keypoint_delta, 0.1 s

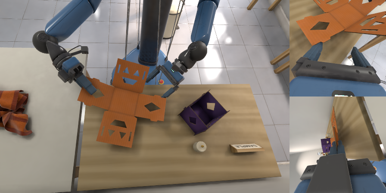R -155 530 237, 68 38 -62, -44 90 7, 6. L 91 594 284, -67 57 -48, -58 0 81, 93. Base. Camera 620, 7 92 38, 100 -8 0

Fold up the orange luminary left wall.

R514484498486532503486519503 L500500500500500500500499500 B500500500
